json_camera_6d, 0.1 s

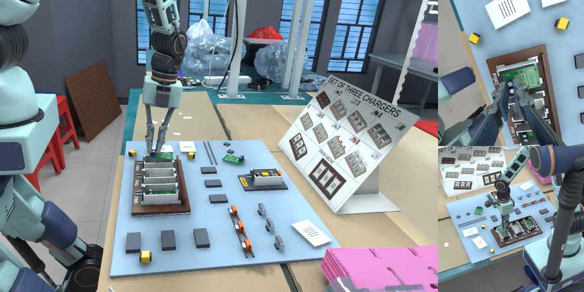R -177 -2 927, -20 90 38, 96 11 26, 10. Base. Camera 489, 8 -91 -41
{"arm": {"position": [-0.177, -0.002, 0.927], "rotation": [-0.192, -0.418, 0.888, 0.960, 0.107, 0.258], "gripper": 0.010}, "base": [0.000, 0.000, 0.000]}

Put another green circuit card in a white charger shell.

{"arm": {"position": [-0.184, 0.000, 0.927], "rotation": [-0.192, -0.419, 0.887, 0.957, 0.119, 0.264], "gripper": 0.007}, "base": [0.000, 0.000, 0.000]}
